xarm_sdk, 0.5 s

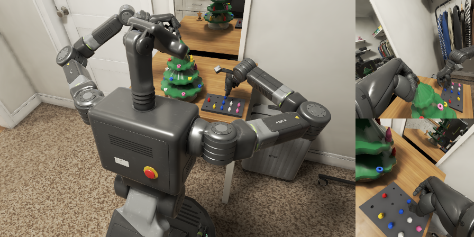R 533 -124 860, -6 16 -99, 94 35 0, 14, tips 15 26 124, 15 67 125, 7 44 74, -10 40 66, -21 39 60. L 509 102 1118, 10 -58 -81, -68 55 -48, 0, tips 21 -44 80, 17 -50 125, 6 -44 74, -10 -40 66, -22 -39 60. Base. Camera -377 -325 1596, 63 33 -70, 40 -91 -7
right.set_servo_cartesian([532.6, -123.9, 860.0, -179.9, -9.9, 110.5])
right.set_gripper_position(124)
right.move_thumb(15.2, 26.4, 124.0)
right.move_index(14.8, 66.8, 125.5)
right.move_middle(6.6, 43.9, 74.4)
right.move_ring(-9.7, 40.1, 66.0)
right.move_little(-21.0, 38.9, 59.5)
left.set_servo_cartesian([509.5, 102.3, 1117.9, -149.1, -19.9, -140.5])
left.set_gripper_position(0)
left.move_thumb(21.3, -43.8, 80.3)
left.move_index(16.8, -50.4, 125.2)
left.move_middle(6.1, -43.6, 74.4)
left.move_ring(-9.8, -39.9, 66.5)
left.move_little(-22.5, -39.1, 59.9)
base.move(0.0, 0.0, 0.0)

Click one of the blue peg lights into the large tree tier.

right.set_servo_cartesian([534.1, -123.1, 854.0, -179.8, -9.8, 110.5])
right.set_gripper_position(122)
right.move_thumb(15.3, 25.6, 124.0)
right.move_index(15.2, 66.3, 125.2)
right.move_middle(6.5, 43.5, 74.0)
right.move_ring(-9.8, 40.2, 66.0)
right.move_little(-20.7, 38.8, 59.5)
left.set_servo_cartesian([510.0, 101.0, 1109.8, -150.0, -20.1, -140.3])
left.move_thumb(20.6, -43.7, 80.4)
left.move_index(15.8, -52.2, 125.1)
left.move_middle(6.1, -43.2, 74.4)
left.move_ring(-10.0, -39.7, 66.8)
left.move_little(-22.4, -39.1, 59.8)
